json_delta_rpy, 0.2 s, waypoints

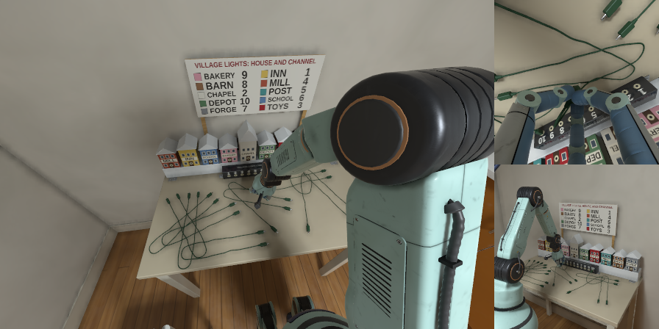R 465 86 900, 34 10 -94, 80 50 34, 2, tips 0 -12 145, 2 1 140, -11 7 146. Base. Camera 54 199 1503, 69 -10 -71, -14 -99 0

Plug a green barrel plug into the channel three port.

{"arm": {"position": {"x": 12.6, "y": 8.6, "z": -2.5}, "rotation": {"roll": 6.4, "pitch": -4.2, "yaw": -12.8}, "grip": 0.00, "thumb": {"thumb_x": 0.0, "thumb_y": 14.0, "thumb_z": -8.0}, "index": {"index_x": -5.0, "index_y": -3.0, "index_z": -4.0}, "middle": {"middle_x": 13.0, "middle_y": -16.0, "middle_z": -11.0}}}
